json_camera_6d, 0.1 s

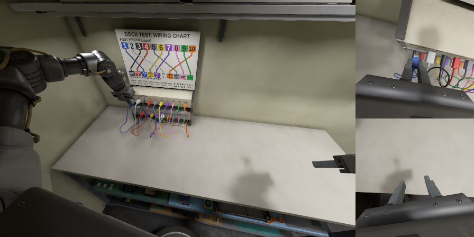R 504 154 429, -2 36 93, 100 -4 4, 50. L -289 -101 770, 6 42 90, 99 11 -12, 15. Base. Camera 651, 0 -73 -69
{"right": {"position": [0.504, 0.154, 0.429], "rotation": [-0.054, -0.932, 0.359, 0.998, -0.043, 0.036], "gripper": 0.050}, "left": {"position": [-0.289, -0.101, 0.770], "rotation": [0.150, -0.900, 0.409, 0.987, 0.111, -0.118], "gripper": 0.015}, "base": [0.000, 0.000, 0.000]}

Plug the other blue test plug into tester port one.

{"right": {"position": [0.505, 0.154, 0.430], "rotation": [-0.053, -0.932, 0.359, 0.998, -0.043, 0.036], "gripper": 0.050}, "left": {"position": [-0.286, -0.109, 0.778], "rotation": [0.150, -0.900, 0.409, 0.987, 0.111, -0.118], "gripper": 0.000}, "base": [0.000, 0.000, 0.000]}
